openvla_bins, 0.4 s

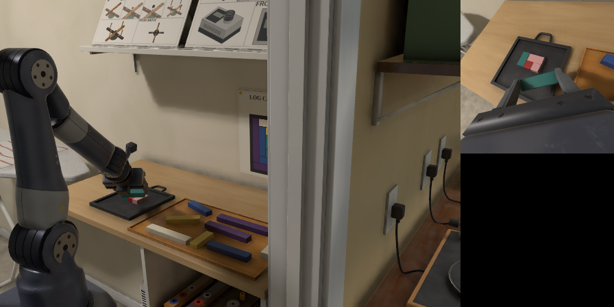R -301 110 1326, 4 40 92, 100 -3 -3, 73. Base. Camera 591, -3 -95 -31

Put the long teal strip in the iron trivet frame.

113 123 147 121 181 149 146 128 128 128
